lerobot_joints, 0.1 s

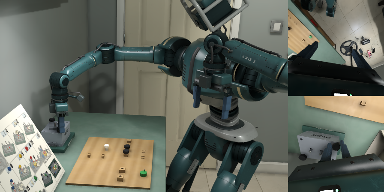R joints 91 45 -106 69 96 -76 39, 557 -338 98, 0 -1 -100, 27 96 -1, 27. L joints 109 67 -79 130 115 -106 68, 308 249 314, 0 0 -100, 0 100 0, 110. Torso joints 365. Base. Camera 1094 943 671, -58 -76 -30, -80 59 3
{"right_j1.pos": 90.7, "right_j2.pos": 45.1, "right_j3.pos": -105.8, "right_j4.pos": 69.5, "right_j5.pos": 95.7, "right_j6.pos": -76.1, "right_j7.pos": 39.2, "right_grip.pos": 25, "left_j1.pos": 109.4, "left_j2.pos": 66.6, "left_j3.pos": -79.4, "left_j4.pos": 129.8, "left_j5.pos": 114.9, "left_j6.pos": -106.2, "left_j7.pos": 67.6, "left_grip.pos": 100, "t1.pos": 365.0, "forward.pos": 0.0, "left.pos": 0.0, "turn_left.pos": 0.0}

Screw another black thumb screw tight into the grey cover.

{"right_j1.pos": 90.7, "right_j2.pos": 45.1, "right_j3.pos": -105.8, "right_j4.pos": 69.7, "right_j5.pos": 95.4, "right_j6.pos": -76.1, "right_j7.pos": 38.5, "right_grip.pos": 25, "left_j1.pos": 109.4, "left_j2.pos": 66.6, "left_j3.pos": -79.4, "left_j4.pos": 129.8, "left_j5.pos": 114.9, "left_j6.pos": -106.2, "left_j7.pos": 67.6, "left_grip.pos": 100, "t1.pos": 365.0, "forward.pos": -0.1, "left.pos": -0.2, "turn_left.pos": 0.0}
